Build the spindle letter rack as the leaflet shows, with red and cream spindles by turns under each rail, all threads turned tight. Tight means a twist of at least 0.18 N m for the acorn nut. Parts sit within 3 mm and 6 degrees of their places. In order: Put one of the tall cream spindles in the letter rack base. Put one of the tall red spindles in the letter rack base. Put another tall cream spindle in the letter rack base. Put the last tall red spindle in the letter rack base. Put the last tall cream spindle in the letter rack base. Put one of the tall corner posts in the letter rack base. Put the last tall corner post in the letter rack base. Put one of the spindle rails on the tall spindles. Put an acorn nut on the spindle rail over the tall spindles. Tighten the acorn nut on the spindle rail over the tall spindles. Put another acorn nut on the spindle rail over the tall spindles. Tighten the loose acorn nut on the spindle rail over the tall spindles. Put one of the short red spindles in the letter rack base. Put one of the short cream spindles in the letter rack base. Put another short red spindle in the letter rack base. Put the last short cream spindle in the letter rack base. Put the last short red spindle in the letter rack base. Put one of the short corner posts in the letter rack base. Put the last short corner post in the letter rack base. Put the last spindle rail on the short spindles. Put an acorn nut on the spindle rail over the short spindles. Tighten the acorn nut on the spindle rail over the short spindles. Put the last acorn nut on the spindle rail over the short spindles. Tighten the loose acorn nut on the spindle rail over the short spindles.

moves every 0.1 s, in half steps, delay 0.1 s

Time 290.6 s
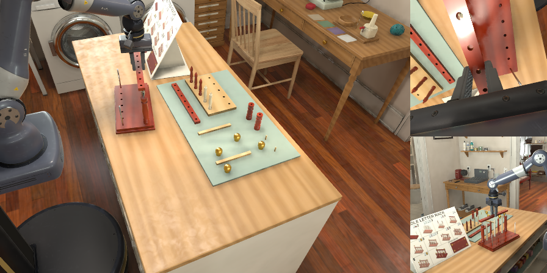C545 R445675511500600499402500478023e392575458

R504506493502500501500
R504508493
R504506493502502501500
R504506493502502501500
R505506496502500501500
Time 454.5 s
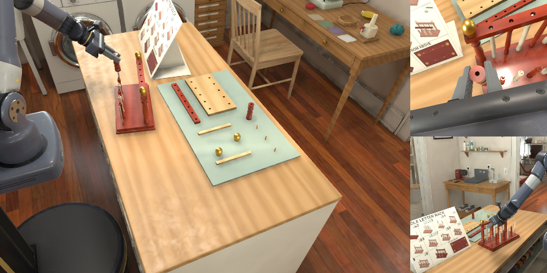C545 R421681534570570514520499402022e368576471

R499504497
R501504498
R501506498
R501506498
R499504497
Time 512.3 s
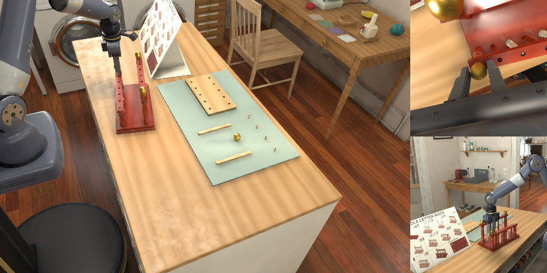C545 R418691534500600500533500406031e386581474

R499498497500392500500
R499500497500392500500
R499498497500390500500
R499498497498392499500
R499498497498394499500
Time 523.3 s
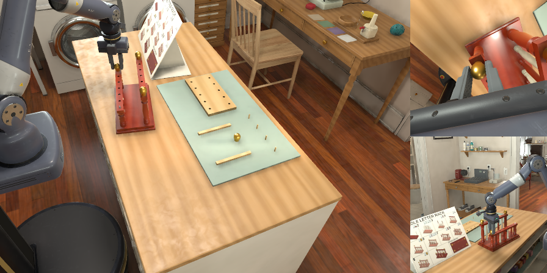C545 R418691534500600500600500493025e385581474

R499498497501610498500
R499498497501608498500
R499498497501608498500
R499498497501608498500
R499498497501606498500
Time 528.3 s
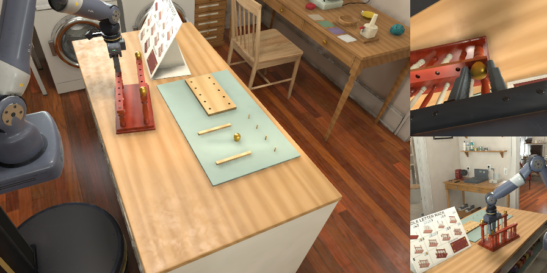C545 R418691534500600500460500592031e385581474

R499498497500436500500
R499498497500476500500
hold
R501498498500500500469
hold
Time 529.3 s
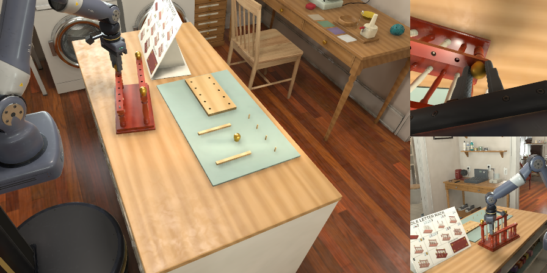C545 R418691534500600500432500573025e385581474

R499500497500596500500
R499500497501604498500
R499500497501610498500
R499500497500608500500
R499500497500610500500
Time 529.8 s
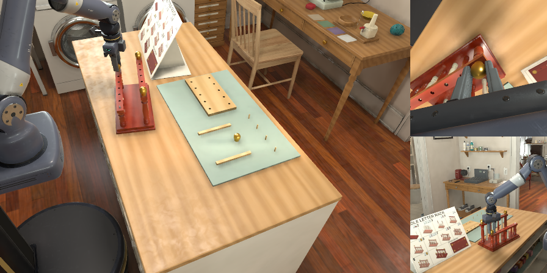C545 R418691534500600500529500596025e385581474

R499500497501606498500
R499500497501608498500
R499500497503610499500
R499500497503610499500
R499500497501608498500
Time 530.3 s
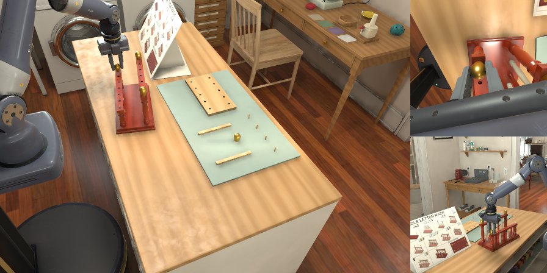C545 R418691534500600500594500534025e385581474

R499500497501608498500
R499500497501610498500
R499500497501610498500
R499498497501608498500
R500498496501606498500
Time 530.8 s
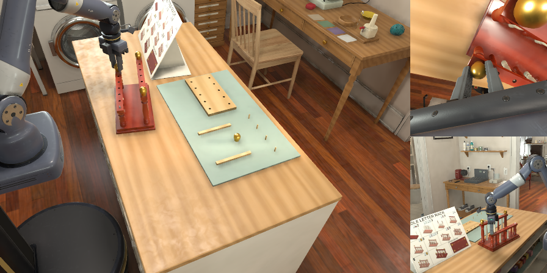C545 R418691534500600500577500436025e385581474

R500498496501610498500
R499500497500610500500
R499500497500606500500
R499498497501608498500
R499498497501610498500
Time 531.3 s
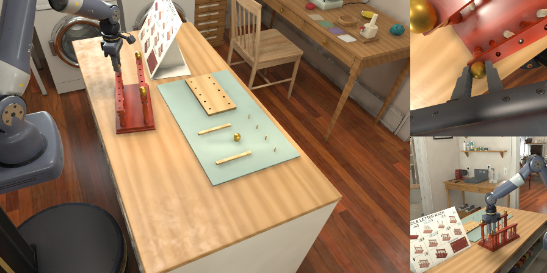C545 R418691534500600500485500401025e385581474

R499498497501610498500
R499498497503608499500
R499500497503608499500
R500500496501608498500
R500498496501602498500
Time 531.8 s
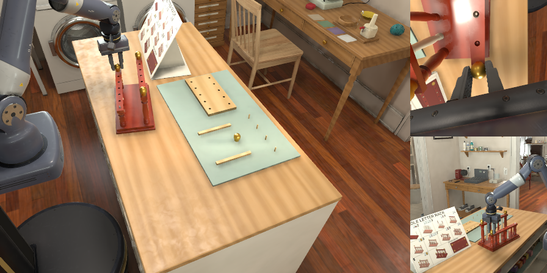C545 R418691534500600500407500464025e386581474

R500498496501596498500
R499498497501564498500
hold
R499498497498504499500
hold
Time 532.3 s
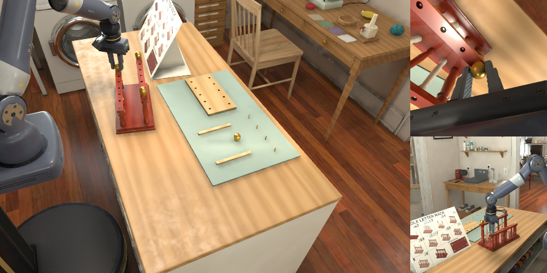C545 R418691534500600500402500521025e385581474

hold
R500498496501500498510
R500498496501500498506
R499498497500498500500
R500500500500470500500
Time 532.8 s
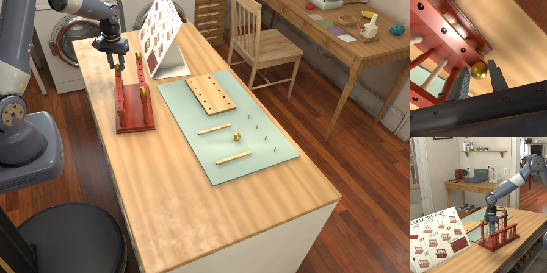C545 R418691533500600500402500521031e385581474

R501500498500432500500
R499498497500408500500
R499498497500396500500
R499498497499394502500
R499498497499390502500
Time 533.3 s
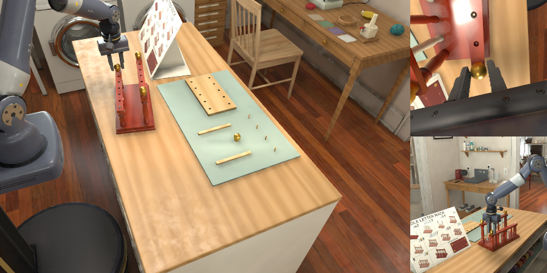C545 R418691534500600500414500449031e385581474

R501498498500392500500
R499498497500390500500
R499500497500392500500
R499500497500392500500
R499498497499392502500
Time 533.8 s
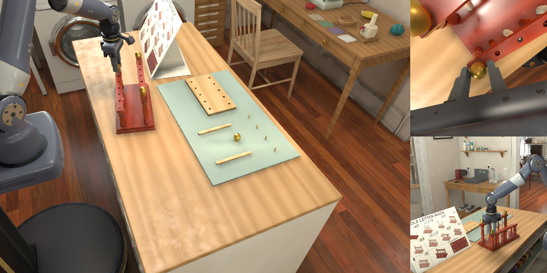C545 R418691534500600500500500400031e385581474

R499498497499390502500
R501498498500392500500
R499498497500394500500
R499498497500392500500
R499500497500390500500
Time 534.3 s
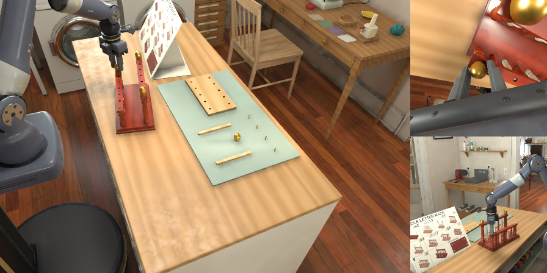C545 R418691533500600500586500450031e385581474

R501500498500392500500
R499498497498390499500
R499498497498392499500
R499498497499392502500
R501498498499392502500
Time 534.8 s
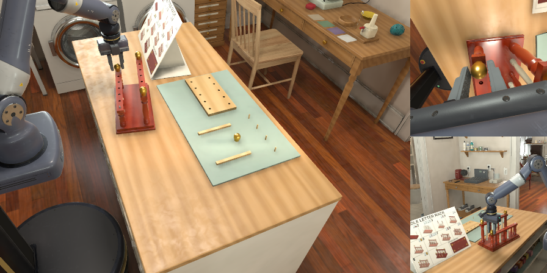C545 R418691534500600500587500550031e385581474

R501498498500394500500
R499498497500398500500
R499498497500408500500
R499498497500440500500
R499500497500478500500
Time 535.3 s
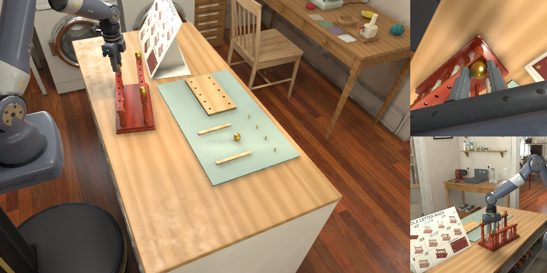C545 R418691534500600500513500599031e385581474

hold
R499498497500500500469
hold
hold
hold
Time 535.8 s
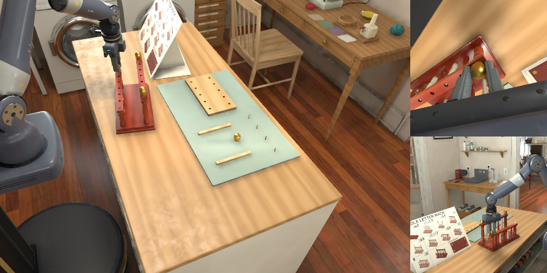C545 R418691534500600500508500600025e385581474

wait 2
R499498497500528500500
R499498497500560500500
R499498497500584500500
R499498497501598498500
R500498496501608498500
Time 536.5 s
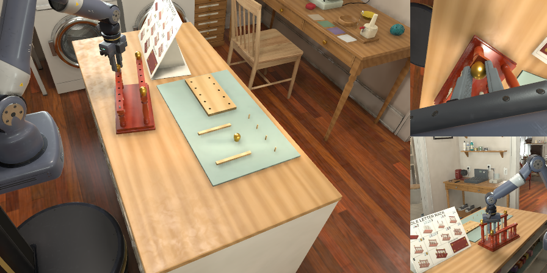C545 R418691534500600500555500584025e385581474

R500498496501608498500
R500498496501606498500
R500498496501606498500
R499498497501590498500
R499498497501572498500
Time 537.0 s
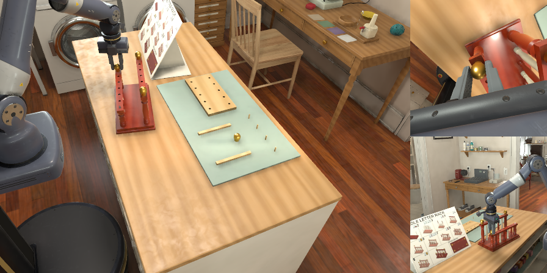C545 R418691534500600500600500499025e385581474

R499498497501568498500
R500498496501566498500
R500498496501564498500
R499498497500564500500
R499498497500566500500
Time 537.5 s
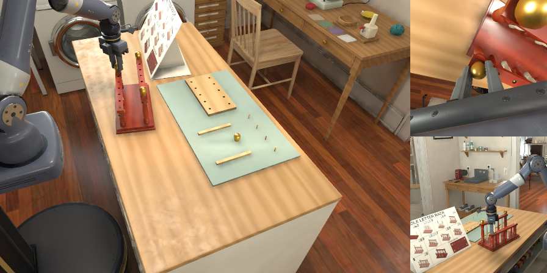C545 R418691534500600500579500439025e385581474

R499498497501564498500
R499498497501566498500
R499498497500564500500
R499498497500546500500
R501498498500532500500
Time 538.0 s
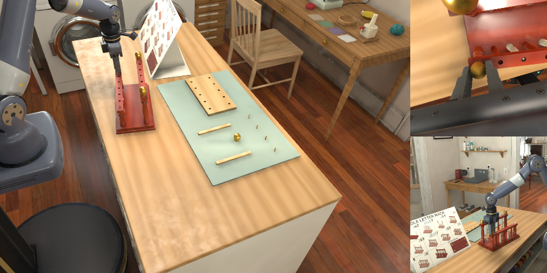C545 R418691534500600500529500404025e385581474

R499498497500490500500
hold
hold
hold
hold
R499498497500516500500
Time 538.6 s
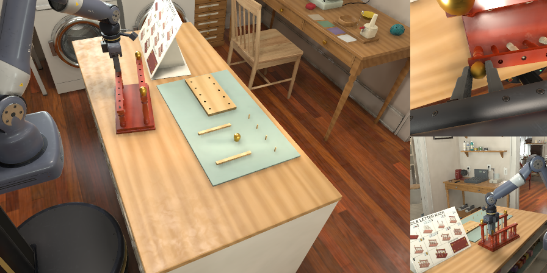C545 R418691534500600500533500406025e385581474

R499498497500532500500
R501498498500540500500
R501498498500538500500
R499498497500524500500
hold
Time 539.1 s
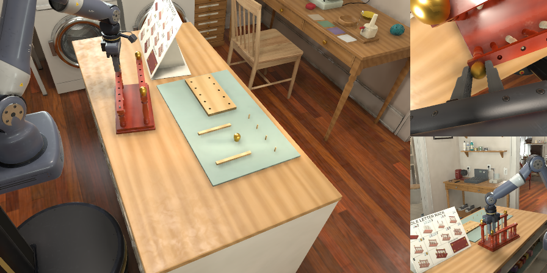C545 R418691534500600500508500400025e386581474

hold
R499498497500502500510
R499498497500502500508
hold
hold
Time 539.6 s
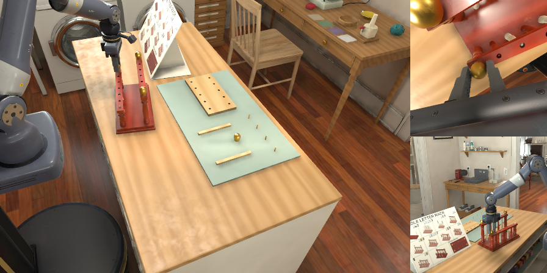C545 R418691534500600500504500400032e386581474

R499494497
R499468497
R502438497501498498500
R508418493502494497500
R520416486501492494509
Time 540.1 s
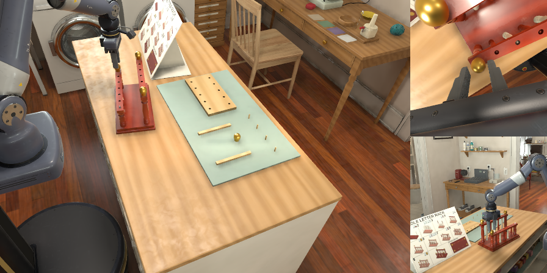C545 R418685534500600500504500400033e384579471

R546436469501490491500
R570466455501488491500
R582496446500488493500
R586516443501486491500
R588524444501486491500
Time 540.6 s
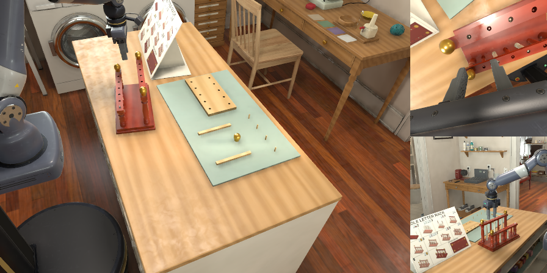C545 R434672523508600501516500401042e386574461

R588524444502488492500
R587524446503488490500
R586526443502488489500
R586526443501488491500
R588524444502488492500
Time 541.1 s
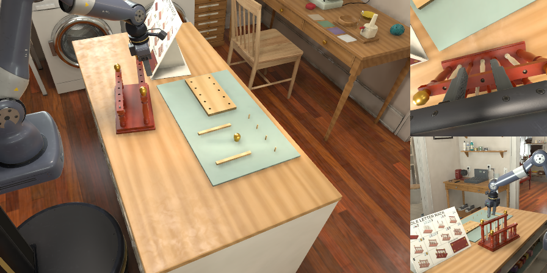C545 R456679509515599504527500404042e394576457

R587524446503488490500
R585524445503488490500
R587524446503486490500
R586524448505486491500
R584524447505488491500
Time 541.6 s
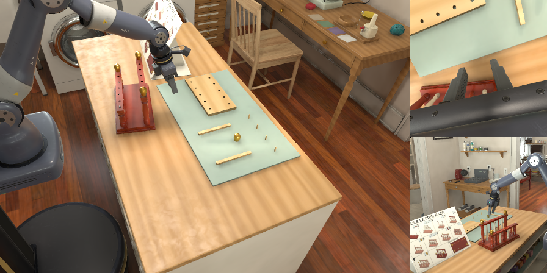C545 R480686494522597509538500408042e407581453

R585524445503488490500
R585524445503488490500
R584524447504488493500
R584522447504488493500
R584522447505488491500
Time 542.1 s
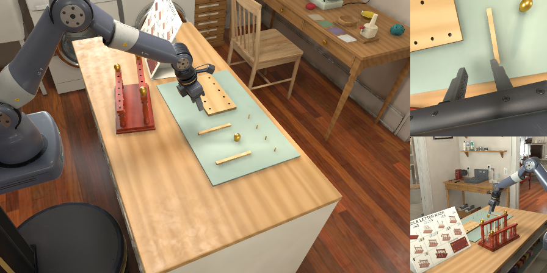C545 R504693479528595516549500413042e421590447

R583524449505488491500
R586526448507488492500
R584528451507488492500
R579532456505488491500
R560540477504490493500
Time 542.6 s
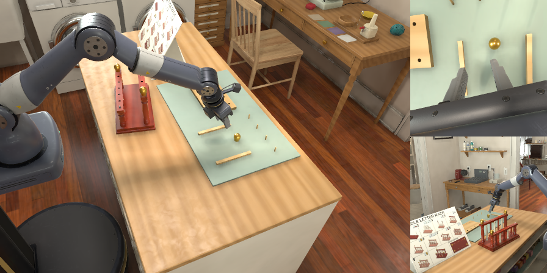C545 R530702463532592525560500420042e439609437

R539544497503492495500
R516528505
hold
hold
hold
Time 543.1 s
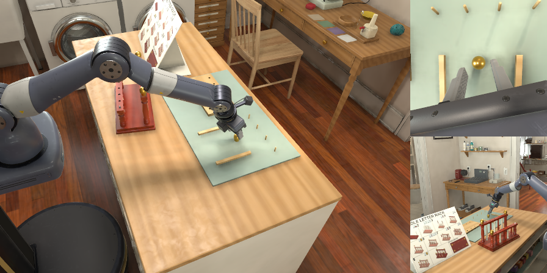C545 R538709461533590528564500423042e443617436

hold
hold
R497498501
hold
R497498501
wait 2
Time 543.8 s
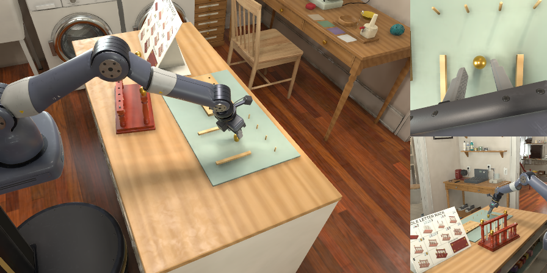C545 R537709462533590528564500423042e443617436

hold
R498500499
R501504498
R501506498
R503508499
R502508501
R501508503
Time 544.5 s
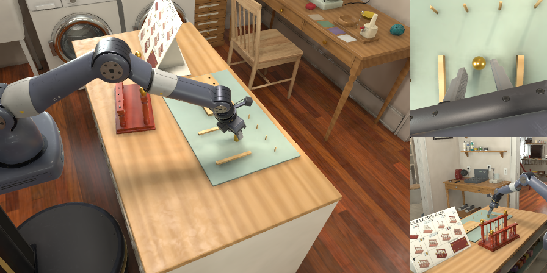C545 R538711462533590528564500423042e443619436

R502508504
R503508502
R502508501
R501508503
R502508504
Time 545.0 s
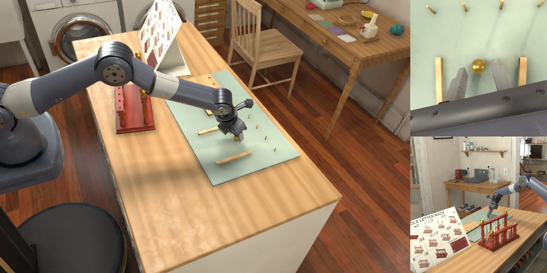C545 R539714462533590528564500423042e444622437

R503508502
R502508501
R501508503
R502508504
R503508502
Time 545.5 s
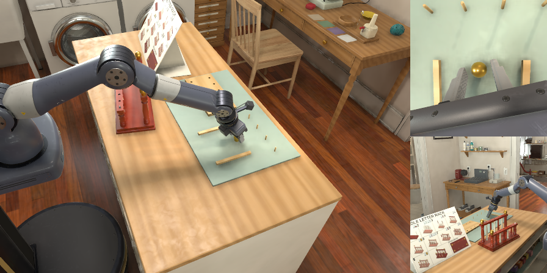C545 R540716464533590528564500423042e445625437

R500506500
hold
hold
R498496499501500498460
R498498499500500500460
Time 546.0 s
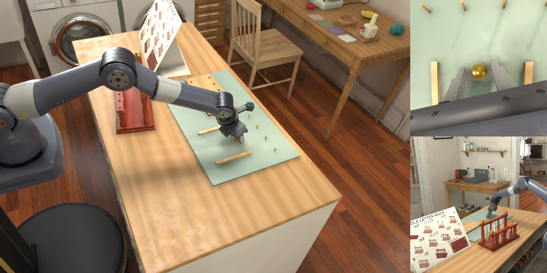C545 R540718464533590528564500423042e446626437

R498498499500500500460
R500500500500500500467
R498498499
hold
hold
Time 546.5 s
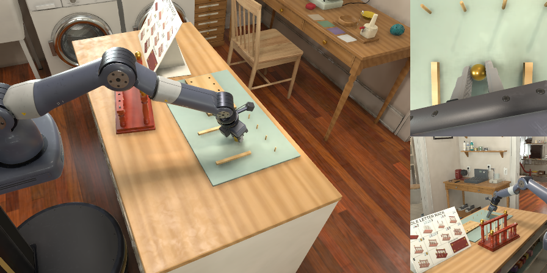C545 R540718464533590528564500423025e446626437

R498490499
R498478499
R483454497500490500500
R462432494500478500500
R442420489502470501500
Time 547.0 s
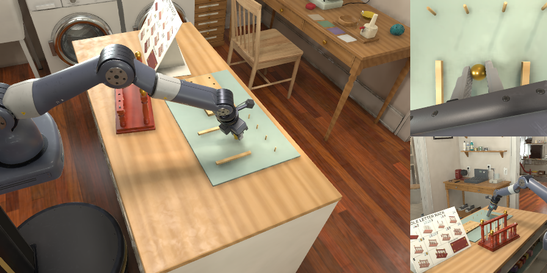C545 R538711463532590529568500426025e443617436

R422426487502466501500
R406442487500464500500
R398458485500466500500
R393470484501466503500
R389474484501464503500
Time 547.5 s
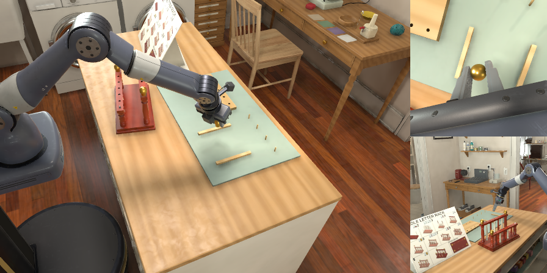C545 R518696461524590537585499448025e432598432

R387476488500464500500
R385476491500464500500
R388478498501464503500
R389478505501464503500
R389478512501466503500
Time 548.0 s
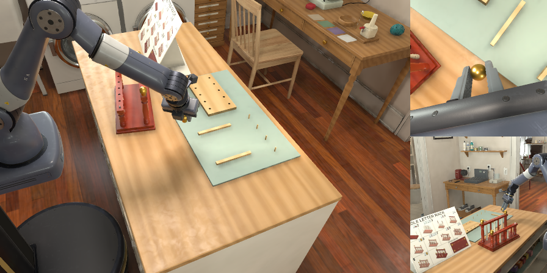C545 R485689459508590543598500482025e413580429

R389478519500466500500
R390476526500464500500
R391476532501464503500
R396478537501466503500
R397478538500466500500
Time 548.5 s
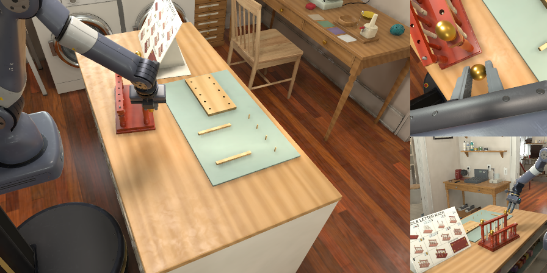C545 R458683465495590544599500511025e400572431

R399482539500466500500
R400486537501466503500
R424508528501472503500
R456534516502478501500
R482532508502486501500
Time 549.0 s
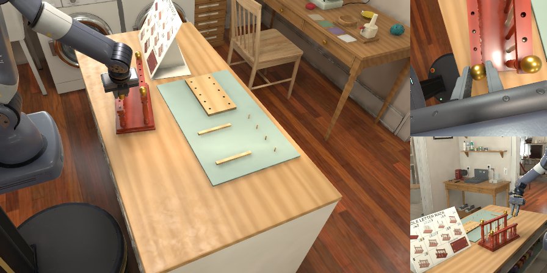C545 R432680476482590541591500541025e387567433

R495514501
hold
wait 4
R501500498
hold
hold
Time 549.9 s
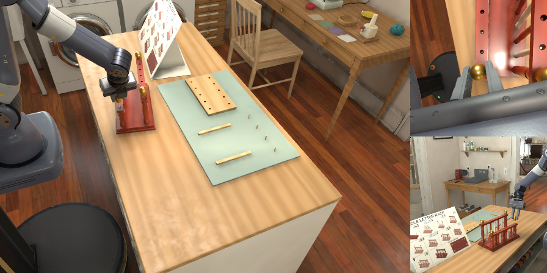C545 R430685477479589540589500546025e390568435

hold
R499502497
R499508497
R499510497
R501510498
R501510498
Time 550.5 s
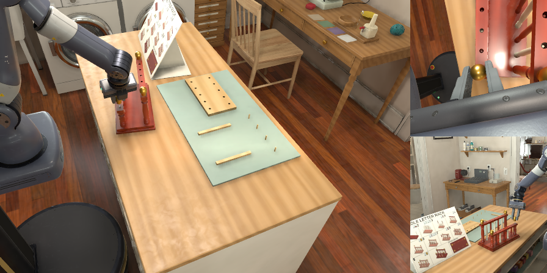C545 R430686477479589540589500546025e391568435

R499510497
R499510497
R501510498
R500510500
R498510499
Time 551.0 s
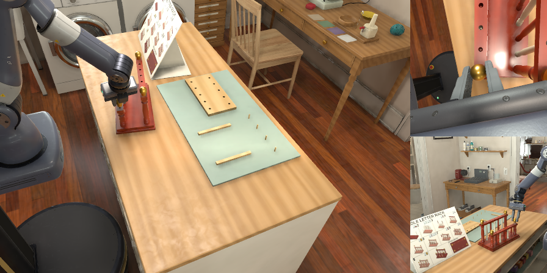C545 R430689476479589540589500546025e393569436

R500498500
hold
hold
hold
hold
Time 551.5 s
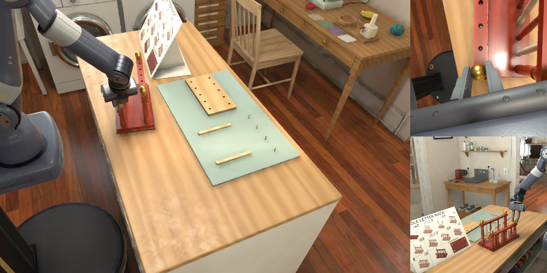C545 R430690476480590539589500546025e394570437

hold
R498502499
R498504499
hold
hold
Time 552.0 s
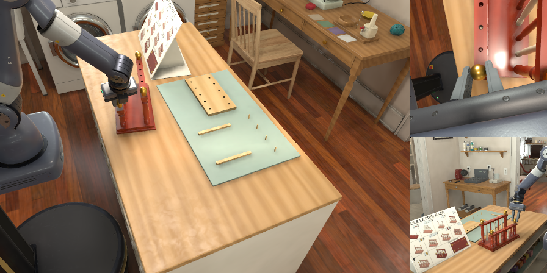C545 R430690476480589540589500546025e394570436

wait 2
R499498497
R499500497
R498506499
R500510500
R500500500
hold
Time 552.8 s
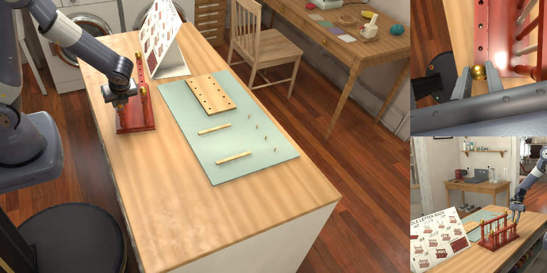C545 R430691476479589540589500546025e394570437

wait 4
R500498500500500500510
R500500500500500500508
hold
R499500497493500496500
R499500497484500491500
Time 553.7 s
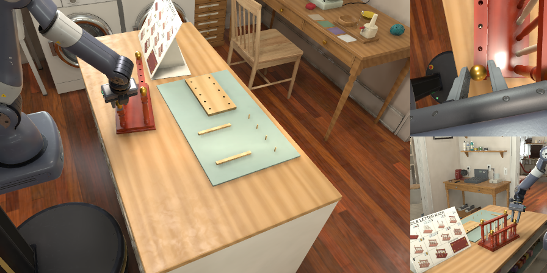C545 R430691476480590539589500546033e394570437

R499500497476500486500
R500500496470500485500
R503498495467502481500
R505498496467502481500
R503498495472500484500
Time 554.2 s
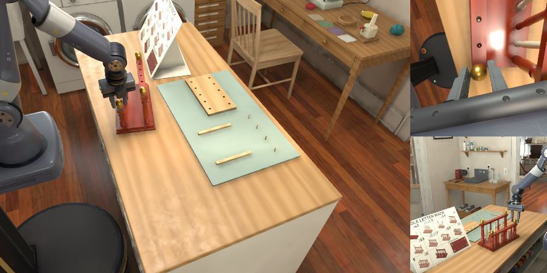C545 R431691476491598518589500546033e388568440

R503498495479500488500
R502498497486500492500
hold
hold
hold
